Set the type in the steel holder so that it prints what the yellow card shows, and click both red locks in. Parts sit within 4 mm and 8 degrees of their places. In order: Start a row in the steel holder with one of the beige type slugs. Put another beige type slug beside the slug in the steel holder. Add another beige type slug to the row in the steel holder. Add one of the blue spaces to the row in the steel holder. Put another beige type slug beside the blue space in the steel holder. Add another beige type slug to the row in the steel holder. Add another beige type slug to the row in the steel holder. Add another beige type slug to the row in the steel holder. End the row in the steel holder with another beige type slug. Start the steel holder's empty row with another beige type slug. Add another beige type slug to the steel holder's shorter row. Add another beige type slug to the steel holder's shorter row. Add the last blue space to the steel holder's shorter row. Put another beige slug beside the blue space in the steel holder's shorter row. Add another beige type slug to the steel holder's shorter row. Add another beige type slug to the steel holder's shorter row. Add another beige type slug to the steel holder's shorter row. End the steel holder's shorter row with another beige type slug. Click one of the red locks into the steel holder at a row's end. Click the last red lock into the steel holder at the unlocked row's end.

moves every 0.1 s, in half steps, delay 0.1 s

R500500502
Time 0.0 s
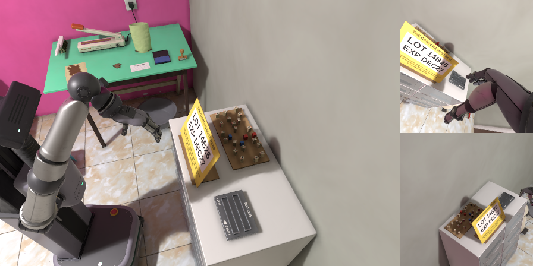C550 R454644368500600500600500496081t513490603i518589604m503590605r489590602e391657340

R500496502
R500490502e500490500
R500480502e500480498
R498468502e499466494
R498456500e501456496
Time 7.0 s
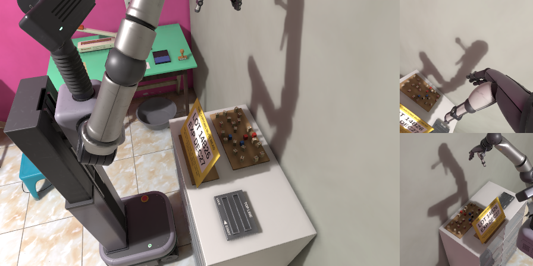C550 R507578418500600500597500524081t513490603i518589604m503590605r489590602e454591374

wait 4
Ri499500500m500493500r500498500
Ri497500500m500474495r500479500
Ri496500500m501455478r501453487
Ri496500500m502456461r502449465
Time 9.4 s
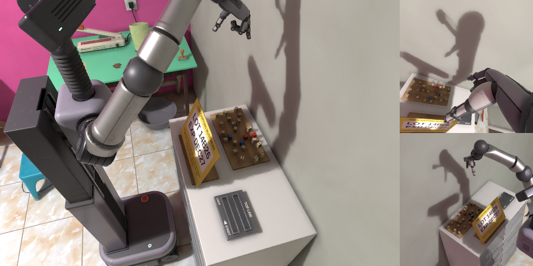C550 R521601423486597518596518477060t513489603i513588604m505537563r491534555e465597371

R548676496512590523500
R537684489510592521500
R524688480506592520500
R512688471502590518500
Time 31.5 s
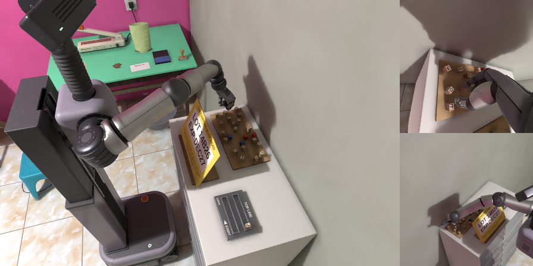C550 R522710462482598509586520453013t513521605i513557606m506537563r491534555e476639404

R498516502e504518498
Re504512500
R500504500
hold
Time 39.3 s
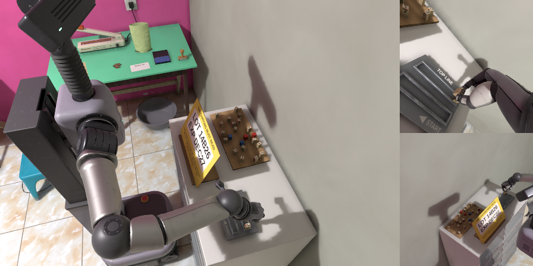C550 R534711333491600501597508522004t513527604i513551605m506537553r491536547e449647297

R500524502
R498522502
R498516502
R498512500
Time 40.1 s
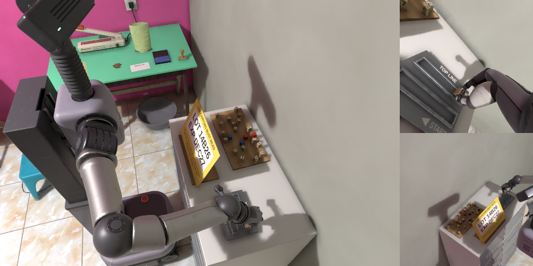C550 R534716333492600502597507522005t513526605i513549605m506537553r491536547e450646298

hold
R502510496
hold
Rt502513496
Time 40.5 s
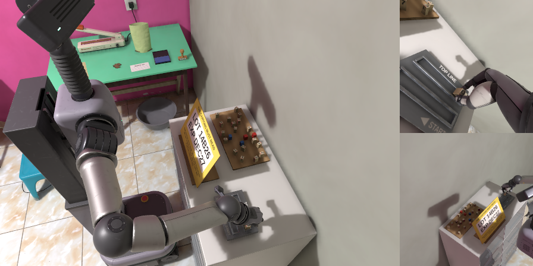C550 R534717332492600502597507522005t513525605i513549605m506538553r491537547e450646298

hold
R498498504
hold
Rt502510497i502490496
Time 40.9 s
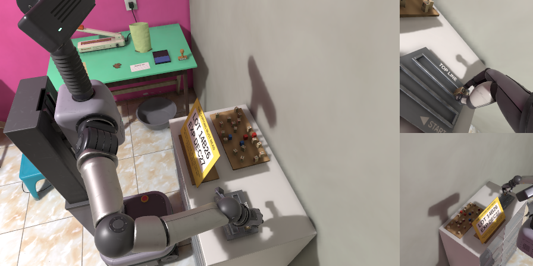C550 R534718332492600502597507522004t513527604i513550606m506538553r491537547e451646298

hold
Rt501505499i501495499
Rt500501500i499500500
Rt500499500i500502500
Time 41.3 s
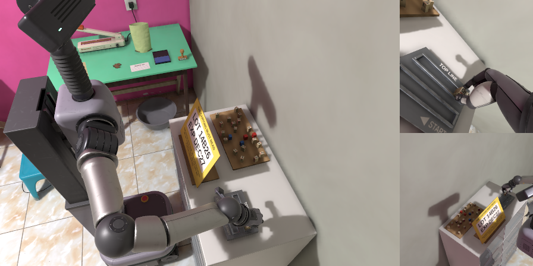C550 R534718332492600502597508522005t513527604i513550605m506538553r491537547e451646298

Rt500498500i499503500
Rt500497500i500504500
Rt500495500i499506500m500500502r500499502
Ri500504500m500499505r500499504
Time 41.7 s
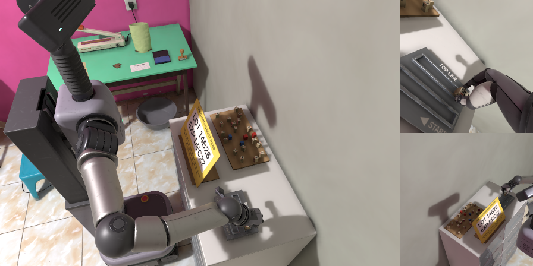C550 R534718332492600502597507522009t513524605i513554606m506538553r491537547e451646298

Rt500499500m500499504r500499504
Rm499499506r500499505
Rt500501500r500499504
R498492502m500500504
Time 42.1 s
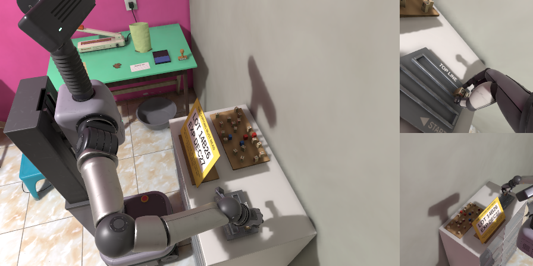C550 R534718332492600502597507522013t513521605i513558606m506537558r491535552e451646298

R498482502m500500502r500499502
R501466508500502500500m500500502
R506450520500506502500
R512438547498514502500
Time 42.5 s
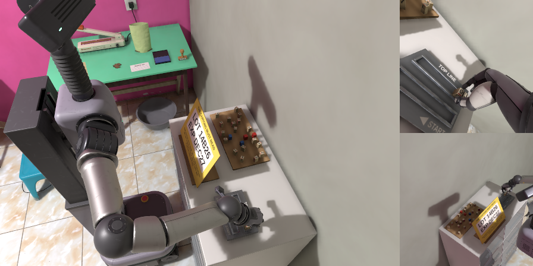C550 R534715332492600502597508521013t513522605i513558606m505536562r491534555e450646298

R519436583498524502500
R524442618498536502500
R523450649498544504500
R518462669498552504500
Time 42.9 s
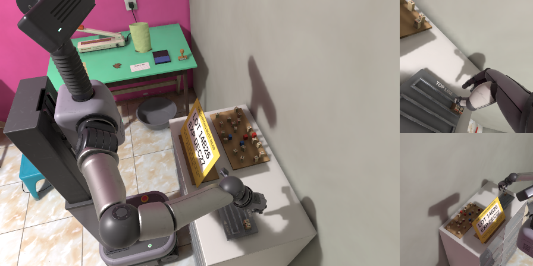C550 R537706343491600502599509510013t513522605i513558606m505536562r491534555e456637302

R509472680499556506500
R500480685500558504500
R490486686500558504500
R479492684502558504500
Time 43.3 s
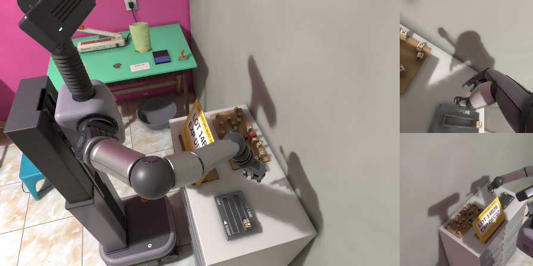C550 R539701370489599504597512480013t513522605i513558606m505536562r491534555e473622323

R471498683502558504500
R463502680502558506500
R453508679502558506500
R443514675502558506500
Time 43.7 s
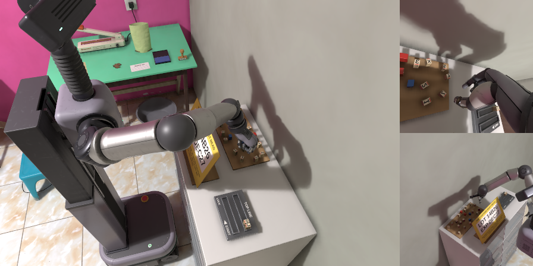C550 R536700399488599509585515450013t513522605i513558606m505536562r491534555e483619351

R434520672502556504500
R429526659502552504500
R429532638502546504500
R437536612502538504500
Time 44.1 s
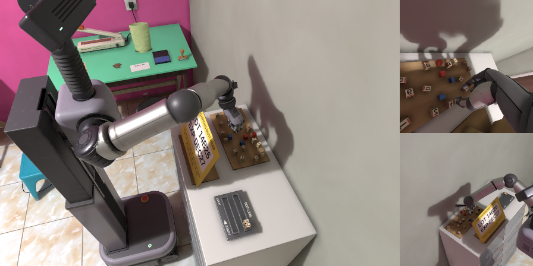C550 R527703427489598513565517426013t513522605i513558606m505536562r491534555e484624377

R449538585502530502500
R461534558502520500500
R473530536502512500500
R484524521502508500500
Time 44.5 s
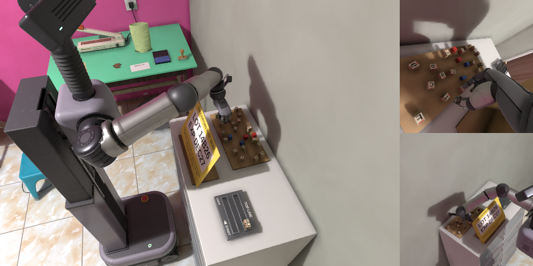C550 R518709444490598516549519415013t513522605i513558606m505536562r491534555e482633393

R491518511
R494514504
hold
R498504500
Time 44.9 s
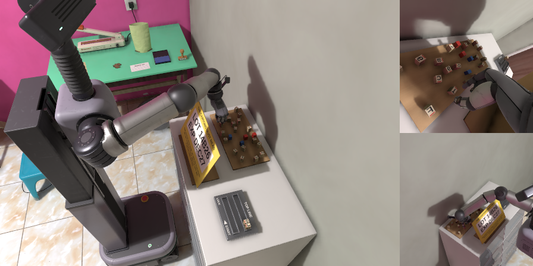C550 R516712446491598517546520414013t513522605i513558606m505536562r491534555e481635395

hold
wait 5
R498498498
hold
hold
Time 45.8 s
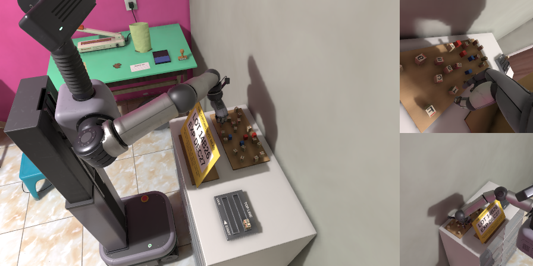C550 R516713446491598517547520414013t513522605i513558606m505536562r491534555e481636395

hold
R502502500
R506504501
R508508503
R508510503
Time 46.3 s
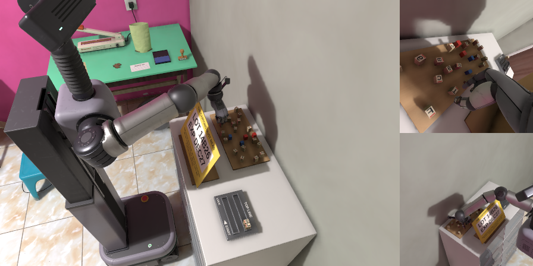C550 R517713445491598517547520414013t513522605i513558606m505536562r491534555e482636395

R504512502
R502514502
R500520500
R500524500
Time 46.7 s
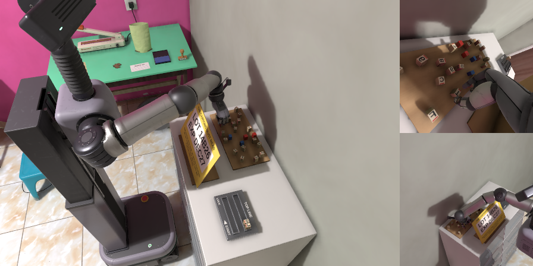C550 R518715446491598517547520414013t513522605i513558606m505536562r491534555e482638396

R498522500
R498514500t500505500i500494500
R498506500t500506500i500493500
Ri501493500
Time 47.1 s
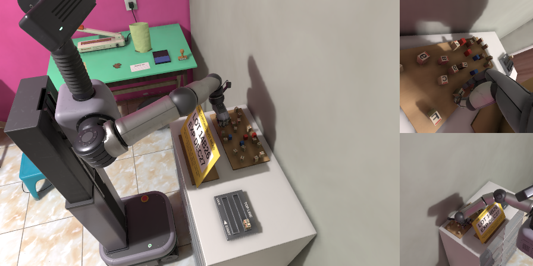C550 R518719446491598517547520414010t513524605i513556606m505536562r491534555e482640396

Rt500505500i501493500
R498500500t500503499i501495499
Rt500508498i501491497m500500498r500500499
R498498500t501511496i502489495m500500497r500500497
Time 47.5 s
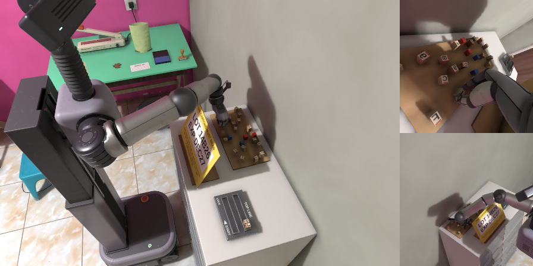C550 R518719446491598517547520414006t513525605i513551606m505537562r491534555e482641396

R498490500i501490496
R498476500t501513496i501489496m500500497
R500456498t501512497m500500497r500500498
R503442492500504500500t501511497r500500498
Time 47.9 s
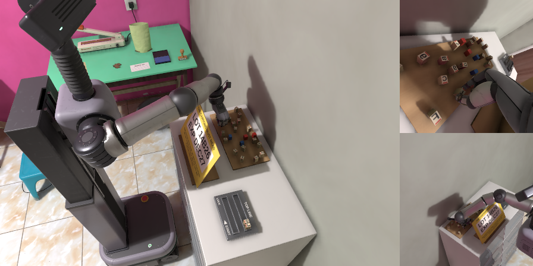C550 R518717446491598517547520414004t513527604i513551605m505537559r491534552e482639396

R521440462500518500500
R542446428498536500500m500500497r500500498
R559458389498556500500
R565468362496568500500
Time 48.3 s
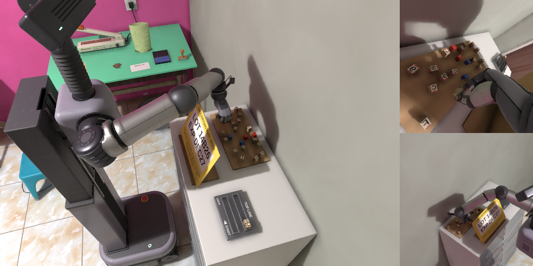C550 R521709441492598518539520410004t513527604i513551605m505537557r491534550e483635392

R561478346496576498500m500500498r500501498
R555482339494578499500
R546486334494580501500
R538490332494582501500m500501499r500501499
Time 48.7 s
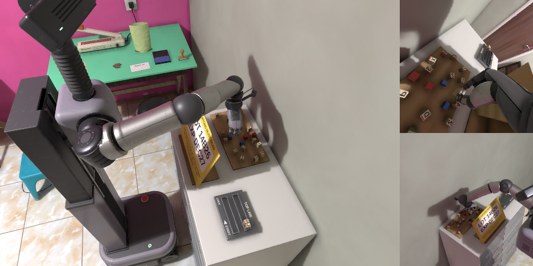C550 R532705418500598518501518402004t513527604i513551605m505537554r491535548e487632378

R528494331496582502500
R520496330496582502500
R512498328496582502500
R503500327496582502500e494502406
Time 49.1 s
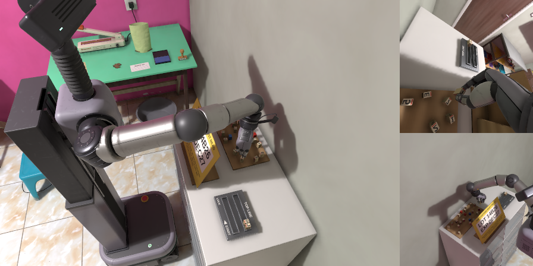C550 R538704390506599514457516411005t513527604i513551605m505538553r491536547e489632363

R494504328496580502500
R484506333496578502500
R477508347496572504500
R475510366496562504500
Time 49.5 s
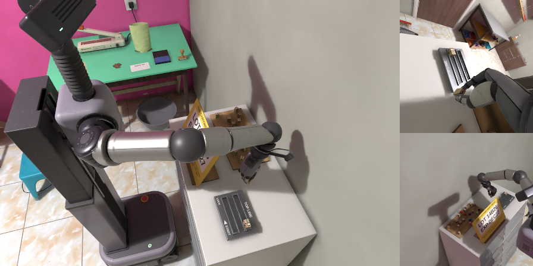C550 R538705362510599509422514439005t513527604i513551605m505538553r491536547e487633347

R475510394498550502500
R477510418498538502500
R479510444498528502500
R483510459498520502500
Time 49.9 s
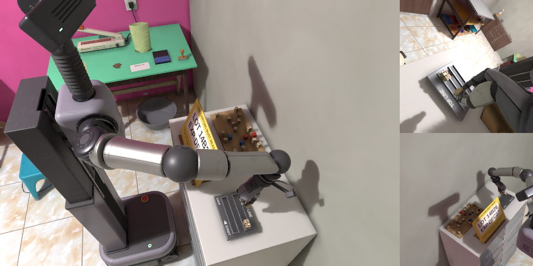C550 R535707342511599505407512466005t513527604i513551605m505538553r491536547e484635335

R488508475498512500500
R493506485
R495504492
R496504498500502500500
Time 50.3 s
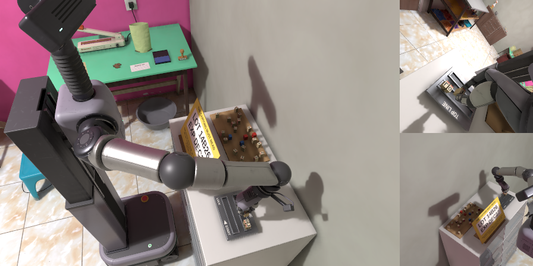C550 R532708337510599503404511474005t513527604i513551605m505538553r491536547e483635332

R498502500
hold
hold
hold
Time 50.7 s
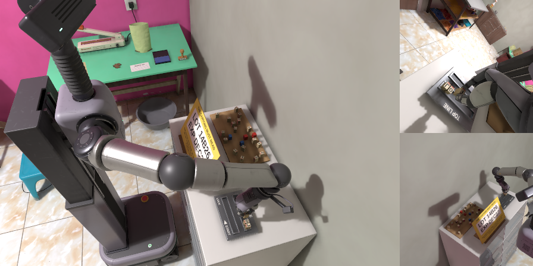C550 R532709336510599503404511475005t513527604i513551605m505538553r491536547e483636331

hold
hold
hold
hold
R496498504
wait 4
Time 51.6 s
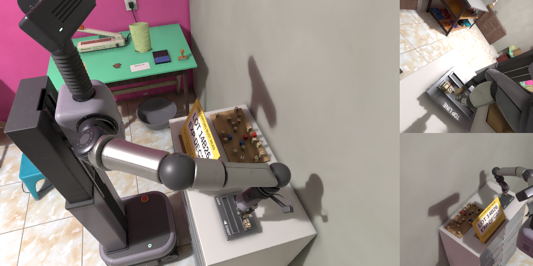C550 R532709337510599503404511475005t513527604i513551605m505538553r491536547e483636331

R496504500500500496500
R492510503501500492500
R492518503
R494522502
R496524502
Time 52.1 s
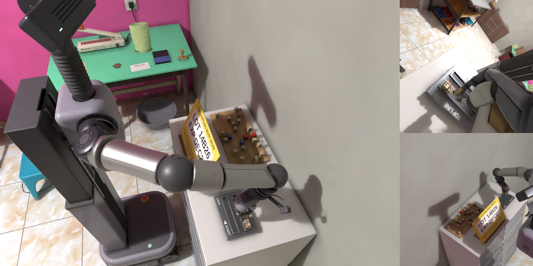C550 R532711337514599503404514475005t513527604i513551605m505538553r491536547e482635330

R498524502
R498522502
R498516502
R498512500
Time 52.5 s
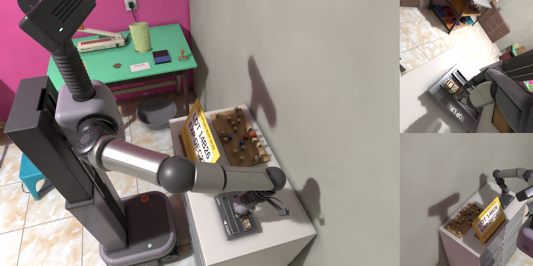C550 R532716337514599503404514475005t513527604i513551605m505538553r491536547e483638330

R498510498t502511497i502489497r500501500
R500504496
R500502496
hold
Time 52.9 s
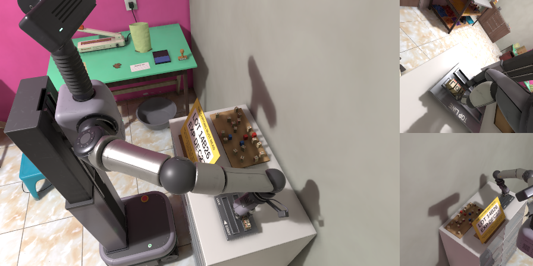C550 R532717336514599503404514475004t513527605i513551606m505538553r491536547e483638330

R498500498
R498500500
R498502500
hold
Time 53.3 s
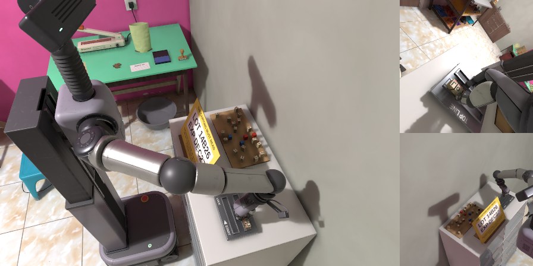C550 R532717336514599504404514475004t514527605i513551606m505538553r491536547e483639330

hold
Rt501509497i501491497
Rt500503499i500497499
Rt500499500i500501500
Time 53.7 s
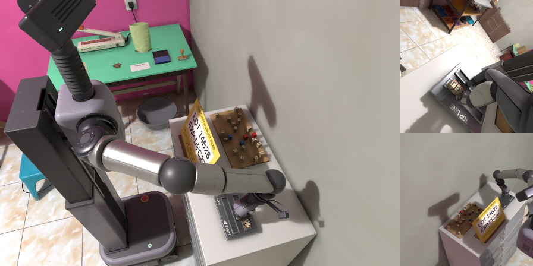C550 R532717336514599504404514475005t513527605i513551606m505538553r491536547e483639330

Rt500498500i500502500
Rt500497500i500503500
Rt500496500i500504500
Rt500495500i500505500m500498503r500499504
Rt500498500m500499503
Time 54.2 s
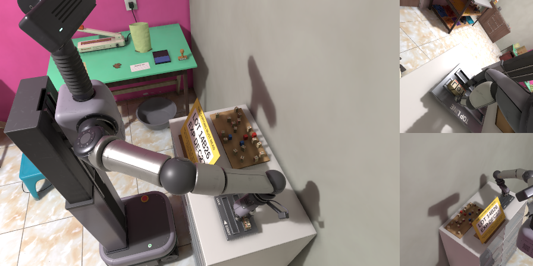C550 R532718336514599503404514475010t513523605i513554606m505538553r491536547e483639330

Rm500499507r500499504
Rr500499504
R498496502m500500505r500499504
R498488502m500500502
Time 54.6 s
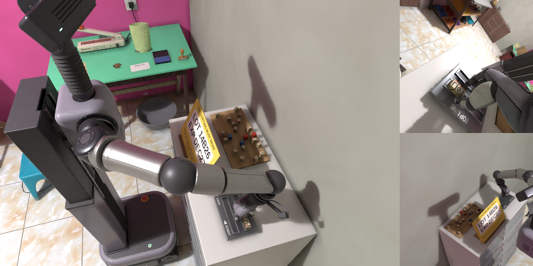C550 R532718336514599503404514475013t513521605i513558606m505536559r491535552e483639330

R498478504m500500502r500499502
R497468516500494500500
R495462537498484500500i499499500
R494464569498470502500
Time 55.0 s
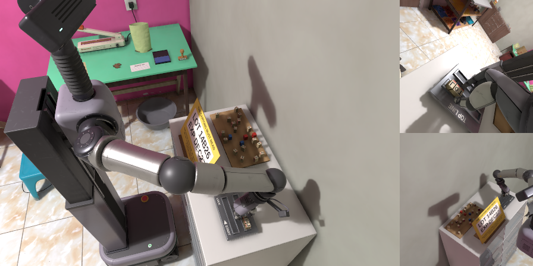C550 R532715336514599504404514474013t513521605i513558606m505536562r492534555e483638330

R490470597498456504500
R488476625499444506500
R488482642497436506500i500500499
R487486652496432504500
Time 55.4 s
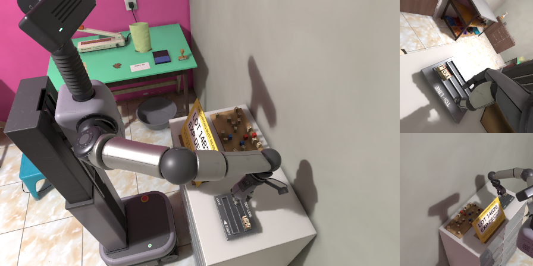C550 R531710350511599505412512455013t513521605i512557606m505536562r492534555e484633336

R485492656496432504500
R485494658496430504500
R485496658494430504500
R485498658494430504500
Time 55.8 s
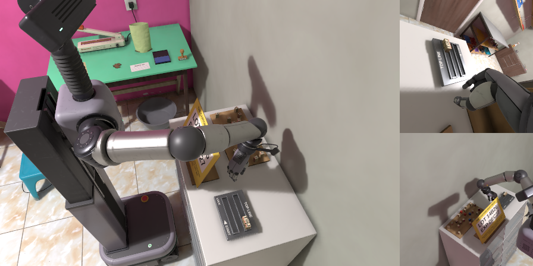C550 R529709374506600506435509425013t513521605i512557605m505536562r492534555e488631351

R485500660494430502500
R485504660494430502500
R485506656494430502500
R484510644494436501500
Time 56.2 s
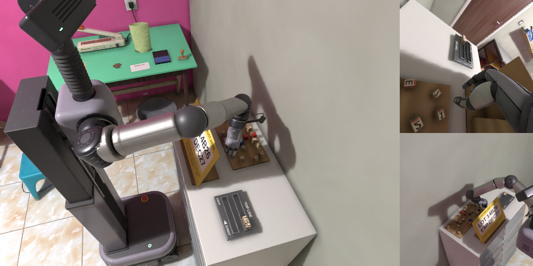C550 R527709400502600504469504405013t513521605i512557605m505536562r492534555e489633371

R485510626496444500500
R488512601496456500500
R491512579498464500500
R493512557498474498500
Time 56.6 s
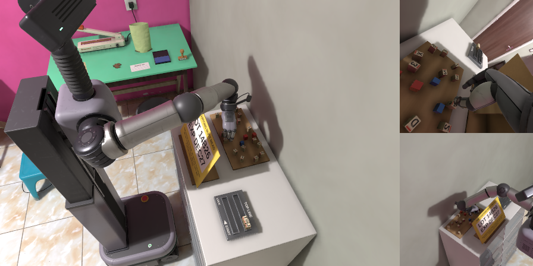C550 R525711421499600501501501400013t513521605i512557605m505536562r492534555e485638388

R495510539500482498500
R496510524
R497508514500494500500
R497506508500496500500
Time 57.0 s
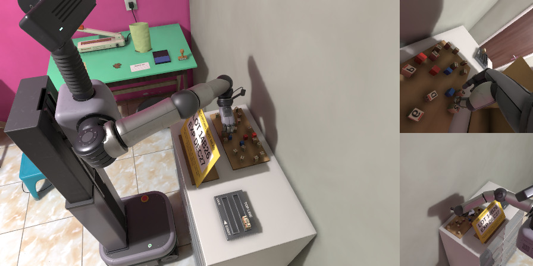C550 R524713429500600500514500401013t513521605i512557605m505536562r492534555e483641394

R498504504
hold
hold
hold
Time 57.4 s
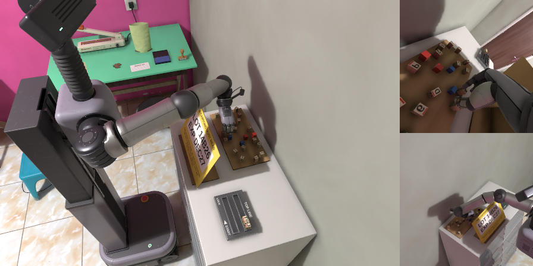C550 R524714430500600500515500401013t513521605i512557605m505536562r492534555e483642395

hold
hold
R498498498
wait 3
R502502496
R507506493
